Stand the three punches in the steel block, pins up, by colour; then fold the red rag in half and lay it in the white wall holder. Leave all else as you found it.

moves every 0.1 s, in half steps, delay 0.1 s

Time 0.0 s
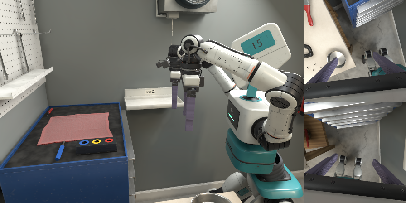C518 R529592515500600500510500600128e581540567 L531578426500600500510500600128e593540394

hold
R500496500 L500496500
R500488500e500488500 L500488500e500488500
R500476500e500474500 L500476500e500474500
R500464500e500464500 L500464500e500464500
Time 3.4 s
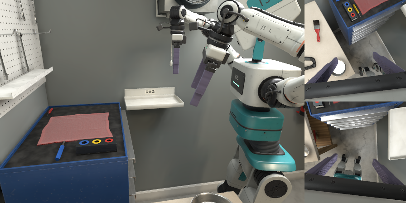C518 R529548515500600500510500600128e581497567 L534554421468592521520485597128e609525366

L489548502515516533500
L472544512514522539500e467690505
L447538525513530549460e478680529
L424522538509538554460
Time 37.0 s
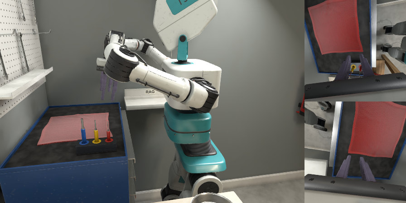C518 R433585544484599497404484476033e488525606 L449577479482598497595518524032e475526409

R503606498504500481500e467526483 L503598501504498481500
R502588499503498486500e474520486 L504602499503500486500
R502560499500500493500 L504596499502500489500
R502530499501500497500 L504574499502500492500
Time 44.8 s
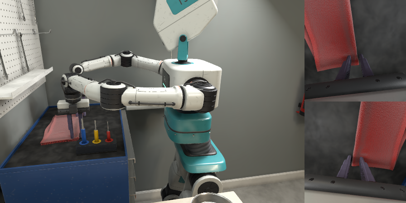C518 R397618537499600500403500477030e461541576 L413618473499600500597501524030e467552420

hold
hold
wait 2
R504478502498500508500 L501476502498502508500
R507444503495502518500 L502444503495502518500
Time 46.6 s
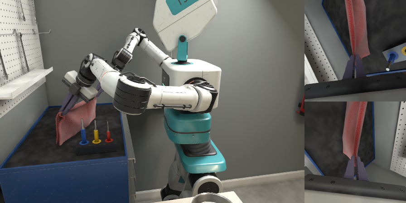C518 R427581519438576520428435522007e478508576 L407581456438576520572565477006e488541379

R554480445509534521500 L487476477510532522500
R540486459507524514500e513482393 L493484486508524516500
R521492481503512508500 L496492493506512508500
R507498496 L499498498502504503500
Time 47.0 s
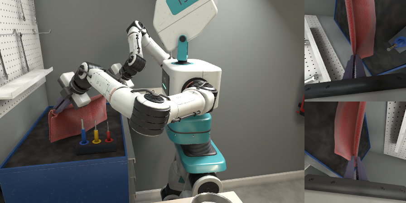C518 R440576507434562542447422533007e479501546 L404576450434563541553578467006e498548368

hold
R498502501500500500500
L499500498
B499500499
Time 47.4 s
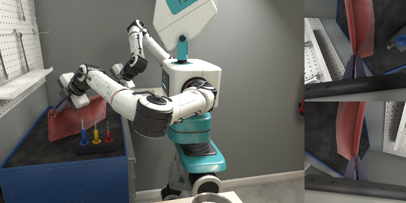C518 R440576506434562543448421534007e480500544 L404576450434561543552579467006e499549367

R500500500 B491500492
B478500481
L504496502 B463501469
R507496503 B452502459
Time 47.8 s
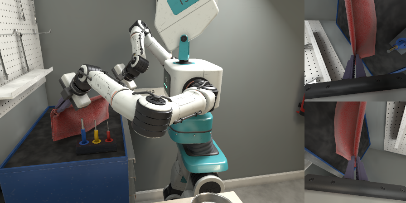C518 R444576509435562545449421535007e485500546 L406576454436562545551579465006e500549369

L504496502 B445502453
B442503450
R501500502500502500500 B444503451
B450502456
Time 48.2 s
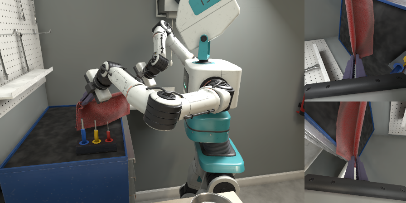C518 R472576525442562553455421542007e517500556 L427576476442562554545579459006e507549378

B459501464
R497502499 B471501475
R496502498 B486501487
R495502496 L497504495 B497500493
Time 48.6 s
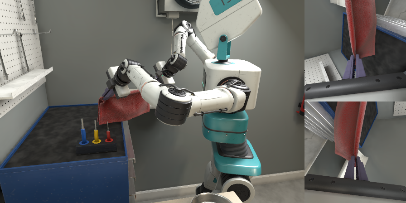C518 R496576534448561560460421547007e544500560 L445575491448561560540579454006e513549385

B502500487
B502500473
R502500503 L501498504498500501500 B500500459
B499500448
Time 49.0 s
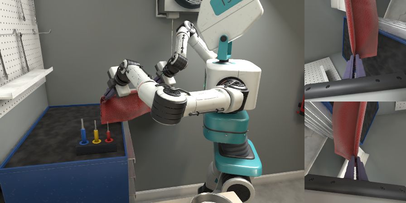C518 R498576538452562562462421549007e547500561 L445576497452561563538579452006e509549388

B499500440
R501500502 L501500502 B500500433
B500500429
B500500428
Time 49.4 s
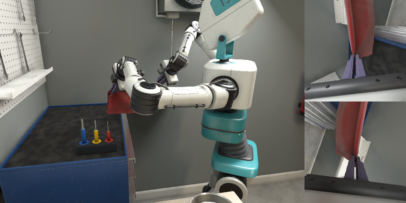C518 R509576556464562570472421555007e562500570 L450576525464562570529579445005e492549407

B500500430
B500500435
B500500443
B500500452
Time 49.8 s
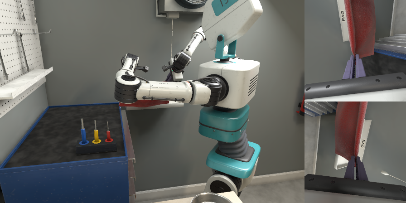C518 R526576574480562576484421560007e580500576 L461576557480562576516579440005e476548432

L499500498 B500500463
R499498498 B500500475
L498500497 B500500489
R499500498
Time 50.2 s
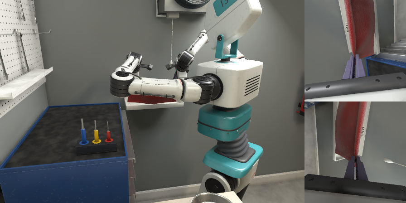C518 R537576582489562578492421561006e591500577 L471576573489562578509579439005e470549447

R499500498 L498498497
hold
hold
hold
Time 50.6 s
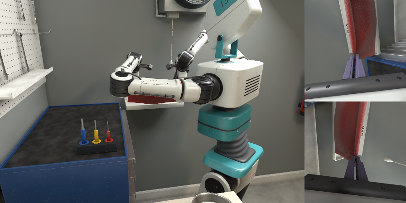C518 R537576582489561578492421561006e591500577 L470576573489562578509579439005e470549447

L500500500
hold
hold
hold
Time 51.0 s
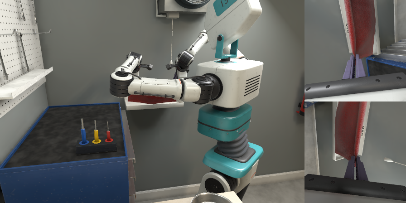C518 R537576582489562578492421561006e591500577 L470576573489562578509579439005e470549447

hold
hold
hold
hold
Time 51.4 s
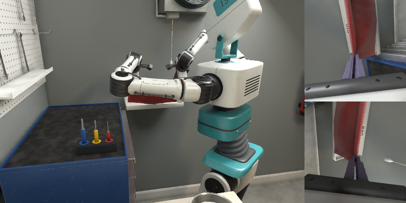C518 R537576582489562578492421561006e591500577 L471576573489562578508579439005e470549447

hold
hold
hold
hold
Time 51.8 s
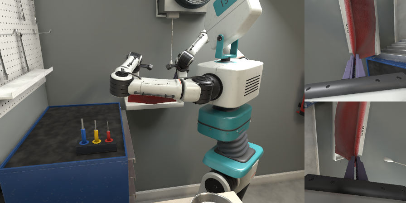C518 R537576582489562578492421561006e591500577 L471576573489562578508579439005e470549447

hold
hold
hold
hold
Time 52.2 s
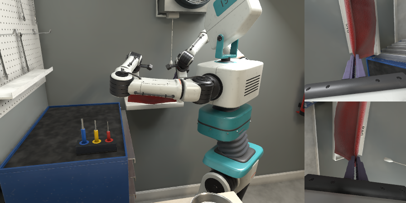C518 R537576582489562578492421561006e591500577 L471576573489562578508579439005e470549447

hold
hold
hold
hold
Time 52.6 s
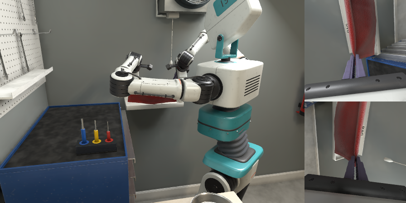C518 R537576582489562578492421561006e591500577 L471576573489562578508579439005e470549447

hold
R516514494476496497500 L516514485476496497500
R527530494457494493500 L529530476457492493500
R523544521460494493500 L526542507461494495500
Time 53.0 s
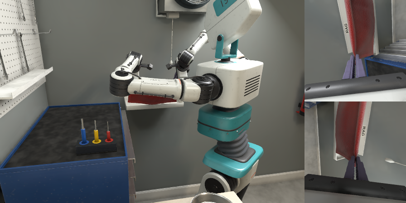C518 R538577581489567574490426566006e593501581 L472577571489567574510574434005e470547449

R507554546473496496500 L508554538472496497500
R492556560486498497500 L493558555483498497500
R488552565494500499500 L487554564
R489550567497500499500 L487550567
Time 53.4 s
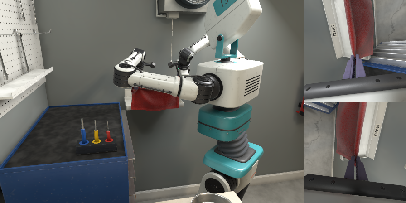C518 R540588590490582557485442580006e602509596 L474588577490582556515557419005e471544466

R488550568e512530528 L487548567e514516560
R488550568e508528523 L488548568
R487548567e508530523 L487550567
R488548568e506534523 L487550567
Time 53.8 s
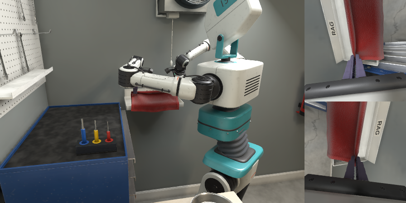C518 R537599605490583555485444581006e604517603 L472599592490583556515557419005e474549480

R488550568e504534521 L487550567
R487550567e506534520 L487548567498498501500
R487546564e504532517 L487546567
R489538555e502526513 L489538555501500502500
